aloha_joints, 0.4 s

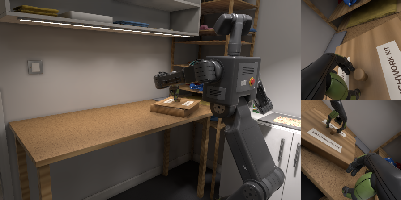R joints -14 35 41 139 62 -89 -6, 336 -360 143, 17 3 -98, 95 25 18, 33, tips 15 23 124, 24 71 126, 7 71 126, -10 40 66, -21 39 60. L joints 75 0 -82 68 57 -56 25, 551 -151 90, 3 -1 -100, -69 72 -3, 44, tips 15 -17 124, 24 -76 126, 6 -76 125, -10 -40 66, -22 -39 59. Torso joints 465. Base. Camera -585 1087 453, 74 -64 -22, -65 -76 3
[1.305, -0.001, -1.430, 1.179, 0.994, -0.972, 0.428, 0.46, 0.015, -0.017, 0.124, 0.024, -0.076, 0.126, 0.006, -0.076, 0.125, -0.010, -0.040, 0.066, -0.022, -0.039, 0.059, -0.248, 0.610, 0.723, 2.427, 1.082, -1.554, -0.110, 0.34, 0.015, 0.023, 0.124, 0.024, 0.071, 0.126, 0.007, 0.071, 0.126, -0.010, 0.040, 0.066, -0.021, 0.039, 0.060, 0.465, 0.000, 0.000, 0.000]

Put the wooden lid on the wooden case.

[1.307, -0.005, -1.427, 1.178, 1.006, -0.990, 0.430, 0.46, 0.015, -0.017, 0.124, 0.024, -0.076, 0.126, 0.006, -0.076, 0.125, -0.009, -0.040, 0.066, -0.021, -0.039, 0.060, -0.248, 0.610, 0.723, 2.427, 1.082, -1.554, -0.110, 0.34, 0.015, 0.023, 0.124, 0.024, 0.071, 0.126, 0.007, 0.071, 0.126, -0.010, 0.040, 0.065, -0.021, 0.039, 0.059, 0.465, 0.000, 0.000, 0.000]
